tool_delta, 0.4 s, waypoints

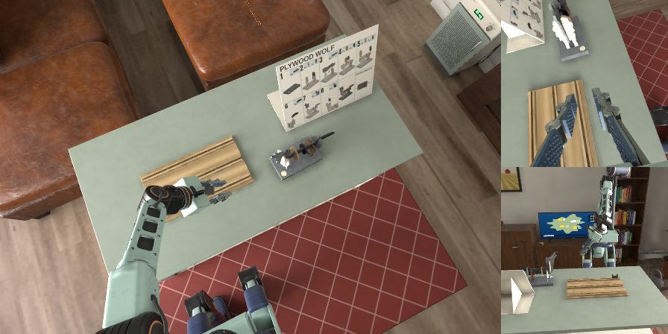R -91 929 178, 50 82 28, 46 2 -89, 30. Base. Camera 1153, 0 96 26, 100 0 0

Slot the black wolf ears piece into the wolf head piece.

R361515466498496501500 B500500500
